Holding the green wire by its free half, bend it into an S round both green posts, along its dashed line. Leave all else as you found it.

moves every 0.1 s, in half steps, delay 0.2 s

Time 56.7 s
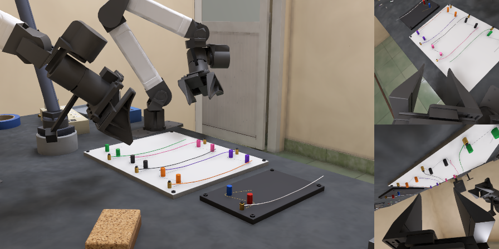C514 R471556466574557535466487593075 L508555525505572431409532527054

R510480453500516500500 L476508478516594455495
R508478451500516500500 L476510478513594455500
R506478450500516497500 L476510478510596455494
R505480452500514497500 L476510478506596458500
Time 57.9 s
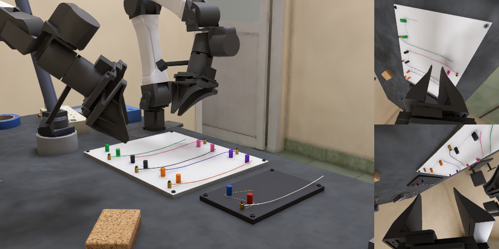C514 R474549446580557518488487598075 L494560513475593471577537552021

L487518481495602469500
L489516485496600472500
L489516487496598472500
L491516489493590475500
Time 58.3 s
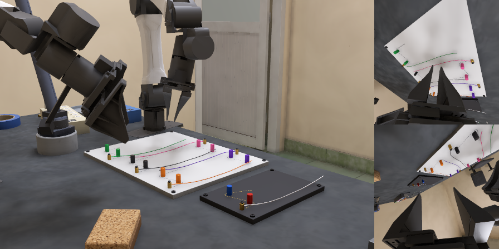C514 R474549445580557517488487598075 L491563510480597483598519491016

L493518493495578479500
L494514495497562483500
L496510495497548488500
L498506496499530492500
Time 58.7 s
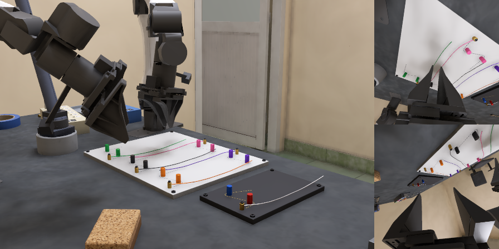C514 R474549445580557517488487598075 L489566508487599489580504440016

hold
hold
L500502500500502500500
hold
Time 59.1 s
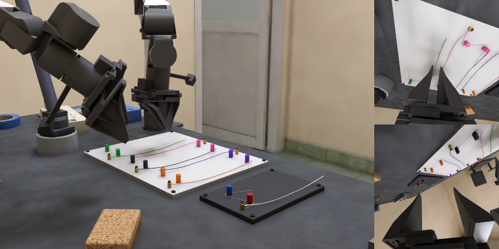C514 R474549445580557517488487598075 L489567507490599491569500427016

hold
L504516501
L507530500
L507542500501502498500
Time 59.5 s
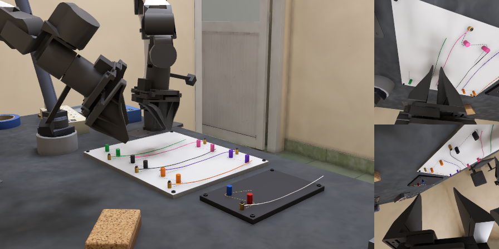C514 R474549445580557517488487598075 L489567507489599491568500427016

L507544500501502498500
L504538501
L503528500
L502518501
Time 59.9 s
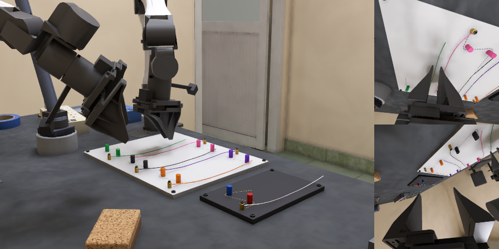C514 R474549445580557517488487598075 L490574507490599491567500426016

L503514502
L502512504
L503510502
L503510502
